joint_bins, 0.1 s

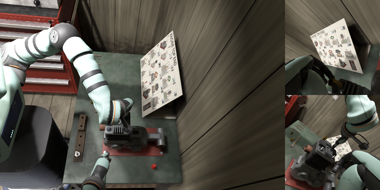R joints 70 80 -28 112 138 -79 5, 476 -187 1081, 7 20 -98, 36 91 21, 14, tips 14 20 91, 14 58 92, 6 36 62. L joints 143 26 -116 79 144 -110 161, 553 36 1045, 3 5 -100, -50 -86 -5, 4, tips 15 -27 90, 15 -50 91, 6 -37 62. Torso joints 179. Base. Camera 511 -332 1797, 12 51 -85, 99 -2 13

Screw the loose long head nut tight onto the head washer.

127 128 128 128 128 128 127 44 128 128 128 128 128 128 128 128 128 118 146 145 148 95 145 92 0 128 128 128 128 128 128 128 128 128 128 128 128 128
